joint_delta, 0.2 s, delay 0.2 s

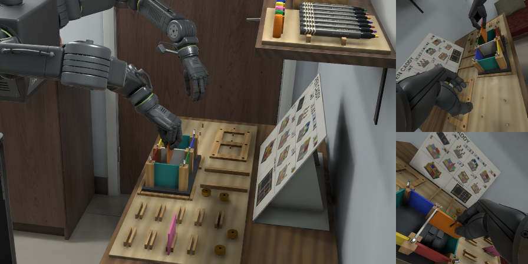R joints 102 27 -120 120 45 -74 114, 487 -59 139, 6 2 -100, 99 -12 5, 0, tips 12 32 105, 21 44 106, 5 46 105, -8 36 48, -18 35 43. L joints 100 67 -112 108 98 -40 -14, 504 235 161, 0 0 -100, -63 77 0, 32, tips 13 -17 104, 20 -61 105, 5 -62 106, -9 -34 55, -18 -32 50. Torso joints 785. Base. Camera 726 -1442 868, -11 89 -44, 99 14 4

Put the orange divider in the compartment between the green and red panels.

R475490484485470508516500t501508498i498495498m500497498r500500500l500500500 Lt500500500i500501500m500500500r500500499l500500500 B500500500
